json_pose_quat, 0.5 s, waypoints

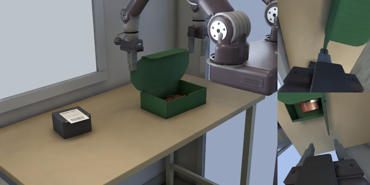R 480 -227 984, 0 3 -100, 99 -10 0, 68. L 536 157 984, -1 -1 -100, -100 5 1, 2. Base. Camera -543 1196 1426, 67 -66 -35, -71 -70 -3
{"right": {"position": [0.480, -0.227, 0.984], "rotation": [0.011, -0.743, -0.669, -0.011], "gripper": 0.068}, "left": {"position": [0.536, 0.157, 0.984], "rotation": [0.006, 0.691, -0.723, 0.001], "gripper": 0.002}, "base": [0.000, 0.000, 0.000]}

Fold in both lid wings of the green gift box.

{"right": {"position": [0.505, -0.178, 0.985], "rotation": [0.008, -0.743, -0.669, -0.013], "gripper": 0.028}, "left": {"position": [0.536, 0.158, 0.984], "rotation": [0.005, 0.691, -0.722, 0.003], "gripper": 0.000}}
